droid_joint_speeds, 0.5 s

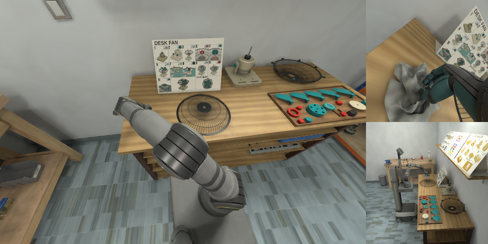R joints -76 28 -39 93 -21 50 77, 461 281 23, 0 0 -100, 93 -37 0, 14, tips 14 31 101, 17 54 103, 3 62 104. Torso joints 419. Base. Head -9 53. Camera 13 149 533, 60 -9 -79, -15 -99 0

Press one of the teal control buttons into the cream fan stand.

[0.00, -0.06, 0.00, -0.06, 0.00, 0.10, -0.05, 0.82, -0.003, -0.019, 0.009, 0.000, 0.006, 0.004, 0.000, -0.004, 0.002, 0.000, 0.000, 0.000, 0.000, 0.00, 0.00]
